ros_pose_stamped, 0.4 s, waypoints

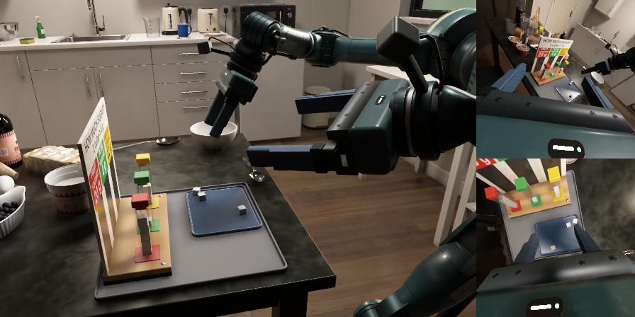R 552 -237 205, 48 5 -87, 10 -99 0, 70. L 481 116 316, 74 -63 -22, -60 -78 20, 110. Base. Camera 572 501 454, -9 -91 -40, -99 10 -2
right_pose: {position: {x: 0.5518, y: -0.2368, z: 0.2052}, orientation: {x: -0.967, y: -0.050, z: -0.250, w: 0.013}}
right_gripper: {position: 0.0697}
left_pose: {position: {x: 0.4809, y: 0.1160, z: 0.3164}, orientation: {x: 0.758, y: -0.193, z: 0.560, w: 0.274}}
left_gripper: {position: 0.1100}
base: {forward: 0.0000, left: 0.0000, turn_left: 0.000}

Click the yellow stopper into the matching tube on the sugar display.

finished: true
